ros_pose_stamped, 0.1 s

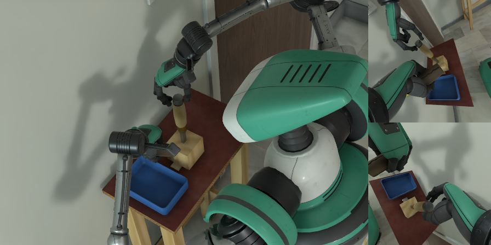R 470 -47 260, -15 -10 -98, 84 51 -18, 34, tips 16 22 124, 23 71 126, 6 71 125, -10 40 66, -22 40 59. L 424 117 223, 0 0 -100, -39 92 0, 0, tips 16 -41 123, 22 -52 124, 5 -47 123, -13 -47 122, -28 -50 109. Base. Camera -262 740 1493, 42 -46 -78, -80 -59 -9
right_pose: {position: {x: 0.4704, y: -0.0468, z: 0.2601}, orientation: {x: -0.486, y: -0.869, z: 0.083, w: 0.041}}
right_gripper: {position: 0.0341}
right_thumb: {thumb_x: 0.0155, thumb_y: 0.0224, thumb_z: 0.1244}
right_index: {index_x: 0.0231, index_y: 0.0715, index_z: 0.1258}
right_middle: {middle_x: 0.0060, middle_y: 0.0714, middle_z: 0.1251}
right_ring: {ring_x: -0.0100, ring_y: 0.0404, ring_z: 0.0656}
right_little: {little_x: -0.0220, little_y: 0.0399, little_z: 0.0586}
left_pose: {position: {x: 0.4236, y: 0.1166, z: 0.2235}, orientation: {x: -0.199, y: 0.980, z: 0.001, w: 0.001}}
left_gripper: {position: 0.0000}
left_thumb: {thumb_x: 0.0156, thumb_y: -0.0413, thumb_z: 0.1226}
left_index: {index_x: 0.0216, index_y: -0.0519, index_z: 0.1242}
left_middle: {middle_x: 0.0048, middle_y: -0.0471, middle_z: 0.1232}
left_ring: {ring_x: -0.0125, ring_y: -0.0475, ring_z: 0.1219}
left_little: {little_x: -0.0277, little_y: -0.0502, little_z: 0.1085}
base: {forward: 0.0000, left: 0.0000, turn_left: 0.000}

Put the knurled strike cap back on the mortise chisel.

right_pose: {position: {x: 0.4709, y: -0.0466, z: 0.2586}, orientation: {x: -0.257, y: -0.962, z: 0.088, w: 0.024}}
right_gripper: {position: 0.0342}
right_thumb: {thumb_x: 0.0154, thumb_y: 0.0225, thumb_z: 0.1244}
right_index: {index_x: 0.0231, index_y: 0.0714, index_z: 0.1258}
right_middle: {middle_x: 0.0059, middle_y: 0.0719, middle_z: 0.1250}
right_ring: {ring_x: -0.0099, ring_y: 0.0402, ring_z: 0.0649}
right_little: {little_x: -0.0210, little_y: 0.0389, little_z: 0.0596}
left_pose: {position: {x: 0.4238, y: 0.1168, z: 0.2237}, orientation: {x: -0.199, y: 0.980, z: 0.002, w: 0.001}}
left_thumb: {thumb_x: 0.0145, thumb_y: -0.0517, thumb_z: 0.1184}
left_index: {index_x: 0.0207, index_y: -0.0451, index_z: 0.1217}
left_middle: {middle_x: 0.0044, middle_y: -0.0458, middle_z: 0.1225}
left_little: {little_x: -0.0269, little_y: -0.0490, little_z: 0.1081}
